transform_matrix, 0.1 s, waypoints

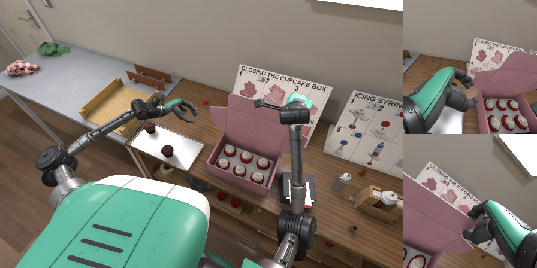R 625 -142 319, 27 0 -96, 96 0 27, 23, tips 15 29 124, 24 67 125, 6 67 125, -10 40 66, -22 39 60. L 532 208 243, 17 -75 -65, -97 -23 2, 30, tips 15 -25 124, 23 -69 125, 7 -69 125, -10 -40 66, -21 -39 60. Base. Camera 32 -150 913, 51 33 -79, 47 -88 -7
right matrix: -0.003 0.963 0.268 0.625 1.000 0.004 -0.003 -0.142 -0.004 0.268 -0.963 0.319; gripper: 0.023; thumb: 0.015 0.029 0.124; index: 0.024 0.067 0.125; middle: 0.006 0.067 0.125; ring: -0.010 0.040 0.066; little: -0.022 0.039 0.060
left matrix: 0.167 -0.972 0.165 0.532 -0.624 -0.234 -0.745 0.208 0.763 0.021 -0.646 0.243; gripper: 0.030; thumb: 0.015 -0.025 0.124; index: 0.023 -0.069 0.125; middle: 0.007 -0.069 0.125; ring: -0.010 -0.040 0.066; little: -0.021 -0.039 0.060
base: 0.000 0.000 0.000

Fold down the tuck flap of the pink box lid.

right matrix: -0.005 0.961 0.276 0.627 1.000 0.005 0.002 -0.097 0.000 0.276 -0.961 0.319; gripper: 0.017; thumb: 0.015 0.031 0.124; index: 0.024 0.063 0.125; middle: 0.006 0.065 0.126; ring: -0.010 0.041 0.066
left matrix: 0.164 -0.973 0.162 0.532 -0.626 -0.230 -0.745 0.207 0.762 0.021 -0.647 0.243; gripper: 0.029; index: 0.024 -0.069 0.125; middle: 0.007 -0.068 0.125; little: -0.021 -0.038 0.059
base: 0.000 0.000 0.001
